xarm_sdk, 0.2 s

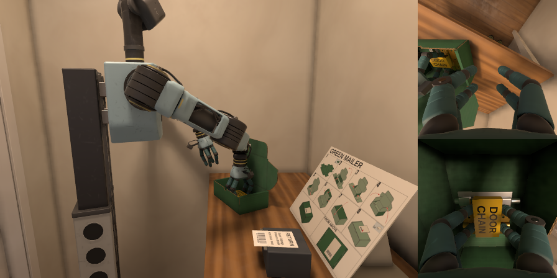R 463 56 812, 0 0 -100, -99 -15 0, 40, tips 19 -28 130, 19 28 131, -19 28 131, -19 -28 131. L 394 245 915, 27 -14 -95, -8 98 -17, 34, tips 19 25 131, 19 -25 131, -19 -25 131, -19 25 131. Base. Camera 19 -887 1260, 30 94 -19, 95 -31 -1
right.set_servo_cartesian([462.6, 56.3, 812.4, 179.9, -0.2, -81.5])
right.set_gripper_position(303)
right.move_thumb(18.6, -27.8, 130.5)
right.move_index(18.6, 28.3, 130.9)
right.move_middle(-18.6, 28.0, 130.6)
right.move_ring(-18.6, -28.1, 130.6)
left.set_servo_cartesian([394.2, 244.7, 915.2, -170.1, 15.0, -172.8])
left.set_gripper_position(258)
left.move_thumb(18.6, 25.2, 131.1)
left.move_index(18.6, -25.0, 131.1)
left.move_middle(-18.6, -25.3, 131.4)
left.move_ring(-18.6, 24.9, 131.0)
base.move(0.0, 0.0, 0.0)

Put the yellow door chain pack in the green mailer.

right.set_servo_cartesian([463.0, 55.3, 813.7, 180.0, -0.2, -81.5])
right.set_gripper_position(190)
right.move_thumb(18.6, -24.8, 130.5)
right.move_index(18.6, 22.3, 129.9)
right.move_middle(-18.6, 22.0, 129.6)
right.move_ring(-18.6, -22.1, 129.6)
left.set_servo_cartesian([393.1, 245.3, 915.4, -170.1, 15.0, -172.7])
left.set_gripper_position(262)
left.move_thumb(18.6, 25.4, 131.2)
left.move_index(18.6, -25.3, 131.2)
left.move_middle(-18.6, -25.2, 131.4)
left.move_ring(-18.6, 24.8, 131.2)
base.move(0.0, -0.1, 0.0)
